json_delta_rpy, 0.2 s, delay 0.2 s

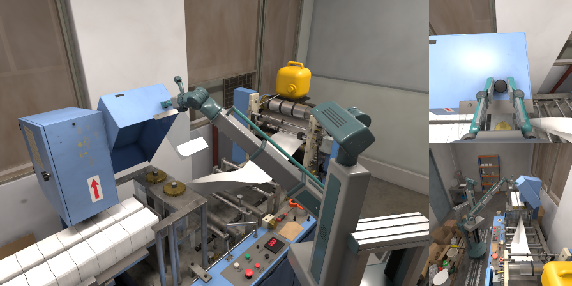R 521 724 1588, 78 56 -29, 59 -81 0, 26. Base. Camera -746 711 1979, 89 -15 -43, -17 -99 0

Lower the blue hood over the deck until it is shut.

{"arm": {"position": {"x": -25.9, "y": -18.7, "z": -32.2}, "rotation": {"roll": 2.7, "pitch": -3.7, "yaw": 0.4}, "grip": 0.12}}
